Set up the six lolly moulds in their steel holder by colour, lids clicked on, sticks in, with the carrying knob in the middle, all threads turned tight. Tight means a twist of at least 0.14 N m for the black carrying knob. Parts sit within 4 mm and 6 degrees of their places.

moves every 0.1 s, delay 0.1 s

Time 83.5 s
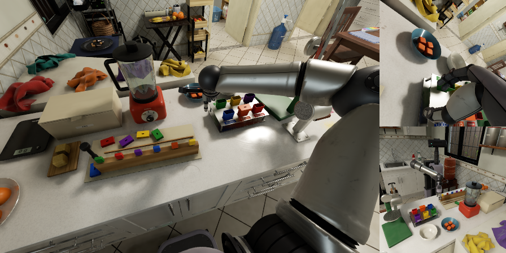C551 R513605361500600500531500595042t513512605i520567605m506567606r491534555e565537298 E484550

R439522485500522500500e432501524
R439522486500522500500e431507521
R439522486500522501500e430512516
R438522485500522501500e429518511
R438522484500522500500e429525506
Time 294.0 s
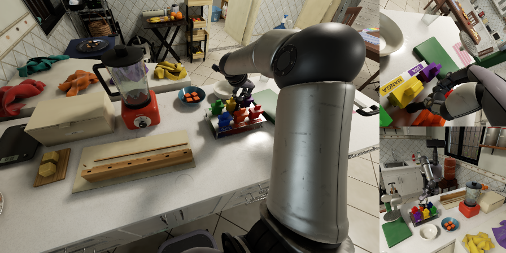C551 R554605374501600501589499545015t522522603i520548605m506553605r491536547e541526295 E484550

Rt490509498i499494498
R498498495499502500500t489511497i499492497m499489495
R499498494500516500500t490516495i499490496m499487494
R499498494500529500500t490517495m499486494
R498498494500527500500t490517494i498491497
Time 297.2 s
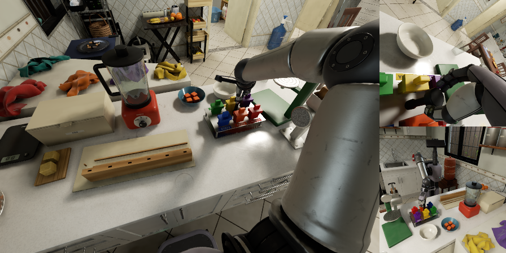C551 R554605374501600500544500590035t513515604i520562605m505563606r491534556e556523289 E484550

R497499500500443500500e582557489
R498499499500444500500
R500499499499444500500
R501499499499443499500
R500499499500441500500t499501500
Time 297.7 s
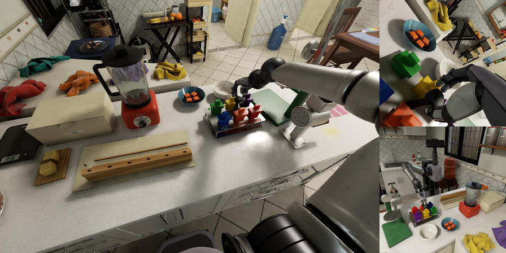C551 R552604374501600500450501587035t513515605i520562605m505563606r491534556e588549286 E484550

R499500499500440500500
R499499499500439500500
R498499499500439500500
R497499499500444501500
R497500499500463501500
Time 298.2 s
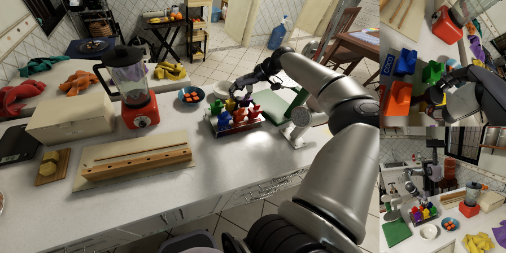C551 R553604373502600500402502521034t512516605i520562605m505563606r491534556e580556298 E484550

R498499498500482500500
hold
hold
hold
hold
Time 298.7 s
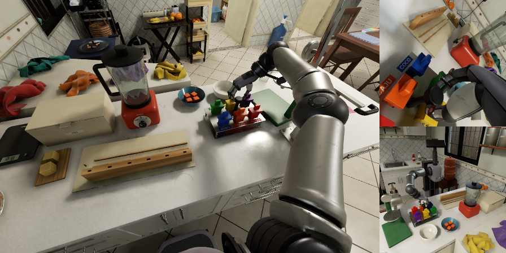C551 R553604373501600500401501488034t512516605i520562605m505563606r491534556e570559306 E484550

Rt500501500m500498500
Rt500505500i500496501m500494500
hold
Rt500505500i500496500m500494499
R499499499t500499500i500493500m500494500
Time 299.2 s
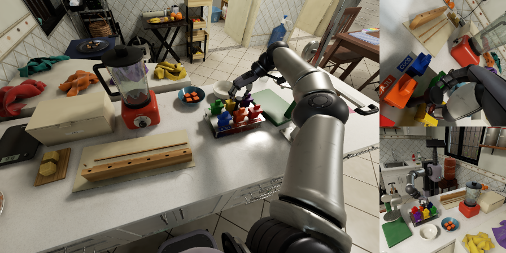C551 R553604373502600500401502488027t512519605i520559606m505558606r491534556e570559306 E484550

Ri500497500m500496500
Rt501507499i499496499m500498499r500500499
Rt501514497i499496498m500497498r500500498
Rt502518495i499494498m500495497
R500499499500513500500t502516496i499493498r500500497
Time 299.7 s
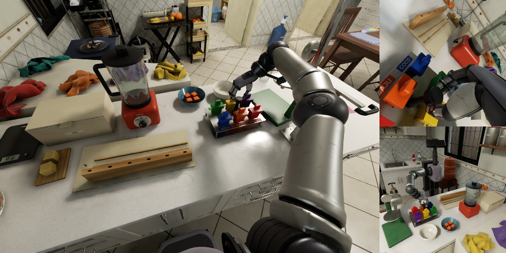C551 R553604373502600500401502488025t512519605i520557605m505556605r491534555e570559306 E484550

R499499499501532500500i499491498m500493497
R499499499501549500500r500500498e548488460
R500499499501559501500r500500498
R499499499501558501500
R498499498502545501500t509513497r500500498
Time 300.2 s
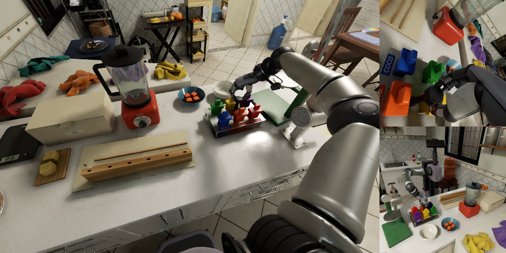C551 R553604374502600500408502538021t508522604i521557605m506555604r491534551e584555294 E484550

R497498497501530501500
R497498497501522501500t513512497i498492498m499498500r500501498
R497498497500519500500
R496498496500519500500t515512497r500501498
R498498498500497500500t515511498m500498499
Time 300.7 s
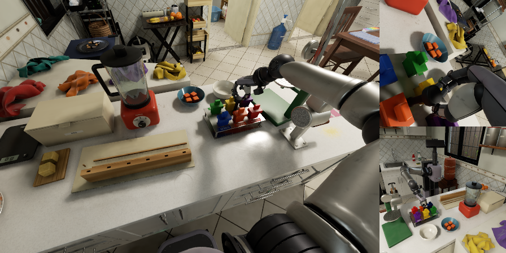C551 R553605374501600501439500579016t505525603i520555605m505551604r491534549e589551285 E484550

Rr500501499
R497498497t508512498i499492498m500497499r500501499
hold
R496498497500500499500
R497498497500503499500t508514496i499490497m500497499
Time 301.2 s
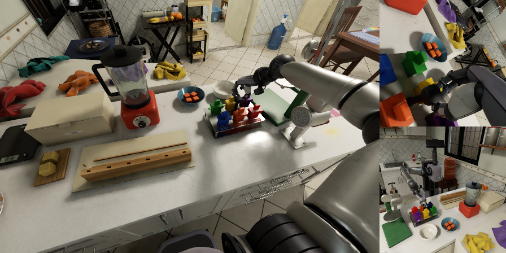C551 R553604374500600501437499578014t505526603i520556605m505549603r491536547e589551286 E484550

R497499497500517500500t509519493i499488496m500495498
R497499497500529500500
R497498497500526500500t510520493i498487496m500494498
hold
R497498498500505500500
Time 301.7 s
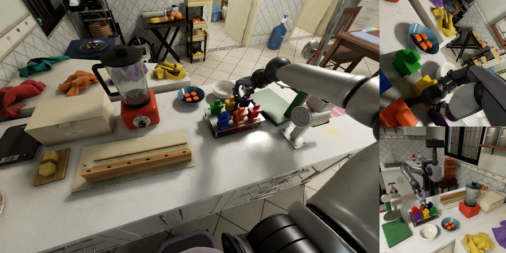C551 R553605374500600501459499591010t502529602i521554605m505548603r491536547e587545284 E484550

Rt512518494i497488496m500493497
hold
R498498498500500500500
hold
hold
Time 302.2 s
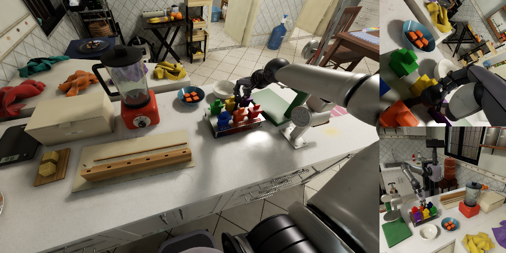C551 R553605374500600502463498593008t502529602i520553605m505547603r491536547e587544283 E484550

hold
Rt512518494i499487496
Rt511513497i499491498m500498499r500500501
Rt510500501i499500500m500507501r500499504
Rt508489502i500508500m500515502r500498506
Rt508487502i500509500m500516502r500499505
Rt510487502i500509500r500500505
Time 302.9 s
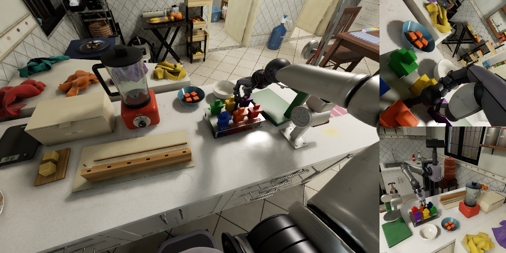C551 R554604374499600502463498593019t504524603i520557605m505555604r491534551e587544283 E484550

Rt511491501i500504500r500500503
Rt509495500
R500500500500499499500t504498500
R499500500499485498500t499502500
R498499499499468498500t496503500
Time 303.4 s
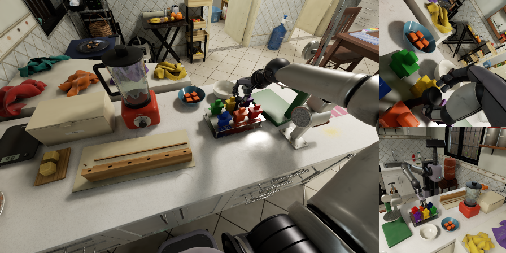C551 R553604374500600502458499591038t516513604i520563605m505563605r491534555e588545284 E484550

R499499498499454499500t497503500
R500499499500449499500t498502500
R499499499500447500500
R498499499500447500500
R497499499500447500500
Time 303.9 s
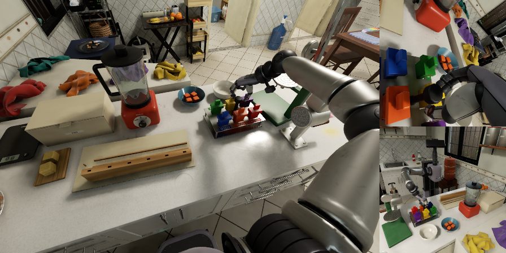C551 R553604374501600500411501545035t513516604i520563605m505563605r491534555e586554291 E484550

R498499499500448499500
R498499499500461500500
R498499498
hold
hold
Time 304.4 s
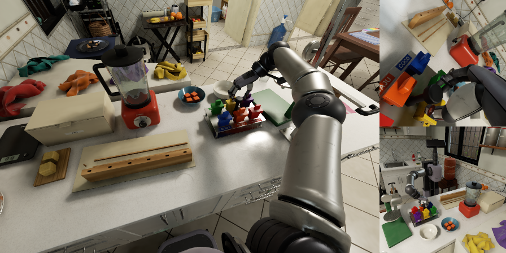C551 R553604374500600501401500488035t513516604i520563605m505563605r491534555e570560306 E484550

hold
Rt500502500i500497500m500498500
Rt500505500i500495500m500495500
hold
Rt500504500i499500500m500495500
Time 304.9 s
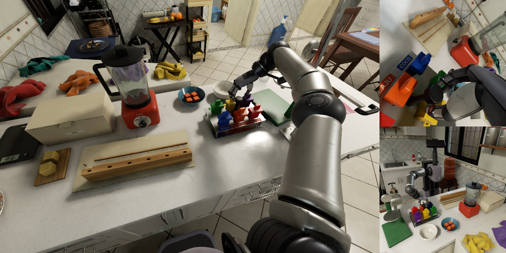C551 R553604374501600501401501488029t513518604i520561605m505560605r491534555e569560306 E484550

Rt500504500m500495500
Rt500502500m500495500
Rt500501500i500499500m501500500
Rt500505499i500496499m500498499
Rt501510498i500494499m500496498r500500498
Rt501513497i500493499m500494498
R499499499501501500500t501510497i499494499m500495498r500500498
R500499499501515500500t501509498i499494499m500495498r500500498
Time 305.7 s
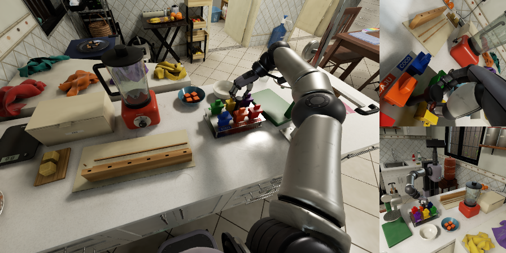C551 R553604374501600501401501488023t513522604i520560605m505556605r491534554e569560306 E484550

R500499499501534500500r500500498
R500499498500550500500r500500498
R500499498501559501500e546489456
R499499498501562501500t504510497i499492498m500496499r500500498
R498499498502562502500t506511497i499491498m500496499r500500498
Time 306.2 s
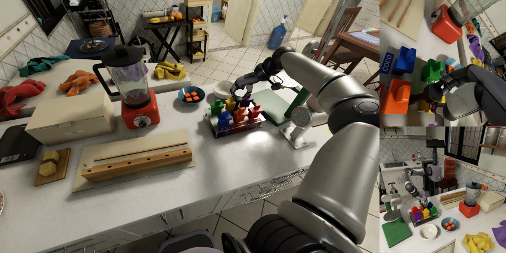C551 R554604374502600500408502540020t509524604i520560605m505554604r492534551e584554294 E484550

R495499498501559502500t508510497
R494499498501558501500r500501498e476443487
R495498497501558501500t507510498i499494499m500498500e446427497
R496497497501559501500r500501498
R496497497502560501500t510508499m500497500r500501499
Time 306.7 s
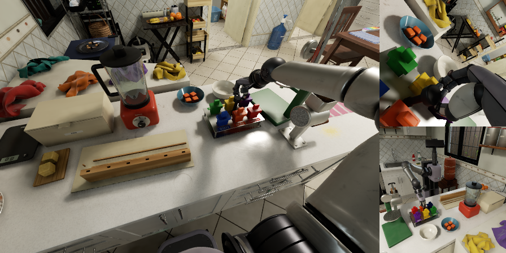C551 R553605374501600500477500597010t503530601i519554604m505550603r491535548e579537285 E484550

R496497498502562500500t510506499i500495499r500501499
R496497499502564500500t511505499i500494499m500497499e409487518
R494497500501557499500t510503500m500497499
R492498501501543499500i499495499
R491498501501530500500m500496499
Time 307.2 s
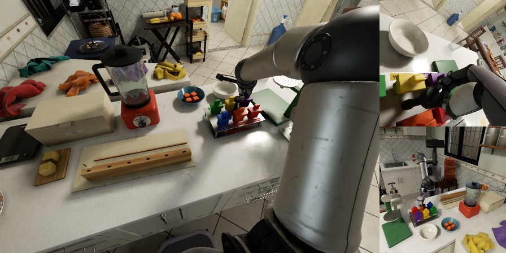C551 R555605374500600501565499576000t504539599i520550604m505548603r491536547e542521291 E484550

R491498501501524500500t509500502
R491498502500522500500t509500502i500497500
R491498502500522500500i500497499m499494498
R491498503500531500500t509499502i500496499m499493498
R492498503501546500500t509499502e486529524
